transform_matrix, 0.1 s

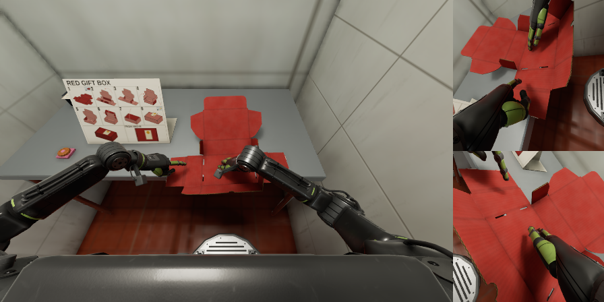R 383 -36 817, -22 -12 -97, 87 43 -25, 29, tips 55 104 74, 26 144 96, 3 152 103, -17 143 100, -40 123 85. L 374 255 847, -11 12 -99, -70 69 16, 0, tips 31 -83 87, 26 -140 100, 5 -40 64, -10 -38 59, -21 -38 54. Base. Head 0 54. Camera 92 0 1407, 59 0 -80, 0 -100 0
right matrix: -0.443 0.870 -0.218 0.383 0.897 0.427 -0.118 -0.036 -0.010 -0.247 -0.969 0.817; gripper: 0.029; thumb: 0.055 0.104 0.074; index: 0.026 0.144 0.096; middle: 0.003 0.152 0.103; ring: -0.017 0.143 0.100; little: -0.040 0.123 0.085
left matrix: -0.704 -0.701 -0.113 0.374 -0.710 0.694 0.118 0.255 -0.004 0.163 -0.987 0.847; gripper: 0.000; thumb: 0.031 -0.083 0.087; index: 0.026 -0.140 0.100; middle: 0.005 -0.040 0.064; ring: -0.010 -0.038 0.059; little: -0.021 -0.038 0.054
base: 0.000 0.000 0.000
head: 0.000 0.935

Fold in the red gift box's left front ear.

right matrix: -0.466 0.825 -0.319 0.374 0.885 0.436 -0.166 -0.039 0.002 -0.360 -0.933 0.802; gripper: 0.015; index: 0.026 0.143 0.097; middle: 0.014 0.132 0.120; ring: -0.017 0.147 0.096; little: -0.040 0.122 0.085
left matrix: -0.666 -0.736 -0.118 0.327 -0.746 0.657 0.111 0.272 -0.004 0.163 -0.987 0.837; index: 0.026 -0.141 0.100; middle: 0.005 -0.041 0.064; ring: -0.010 -0.037 0.059
